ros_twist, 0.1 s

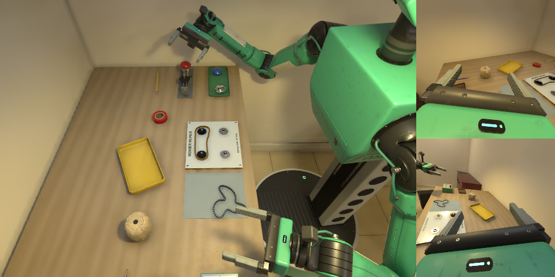R 552 -379 263, 50 86 -7, 81 -43 40, 110. L 489 296 219, 90 -42 -7, -43 -88 -20, 110. Camera 571 488 803, -8 -62 -78, -99 13 -1

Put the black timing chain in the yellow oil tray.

right_twist: {linear: {x: -0.007, y: 0.006, z: 0.116}, angular: {x: 0.00, y: 0.00, z: 0.00}}
right_gripper: {position: 0.110}
left_twist: {linear: {x: -0.008, y: -0.003, z: 0.117}, angular: {x: 0.00, y: 0.00, z: 0.00}}
left_gripper: {position: 0.110}
